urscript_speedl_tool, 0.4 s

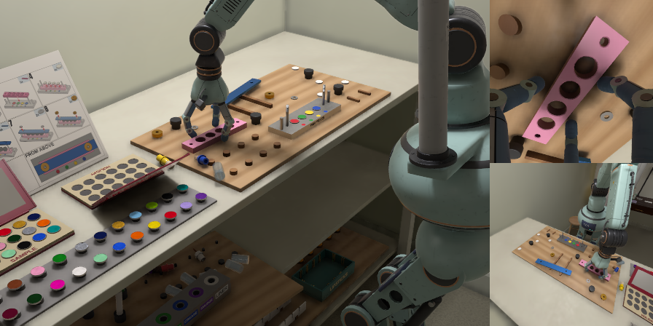R -96 746 1470, -1 100 3, -75 -3 66, 74, tips 0 -45 147, 38 22 147, -39 22 146. Base. Camera 779, -1 50 87, 100 1 0

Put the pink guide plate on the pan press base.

speedl(in_tool([-0.017, -0.004, 0.000, 0.03, 0.02, 0.00]), a=5)
rq_move(121)
set_thumb([0.000, 0.000, 0.000])
set_index([0.000, 0.000, 0.000])
set_middle([0.000, 0.000, 0.000])
set_base([0.000, 0.000, 0.000])
